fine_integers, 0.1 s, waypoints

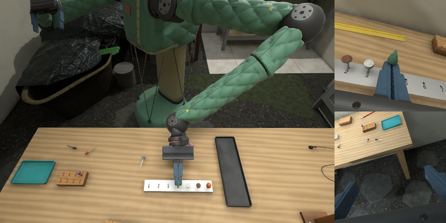R 584 -23 1128, 47 57 -67, 71 -70 -10, 110. L 583 771 846, 65 66 -39, 71 -70 0, 2. Camera 741 901 1473, -43 -47 -77, -72 69 -2
58433,-2347,112763,-23810,-9315,-9895,11000,58309,77070,84570,-21322,-8866,-14181,191

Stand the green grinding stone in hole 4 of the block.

58354,-2428,112808,-23793,-9309,-9922,11000,58226,76990,83882,-21405,-8832,-14050,0
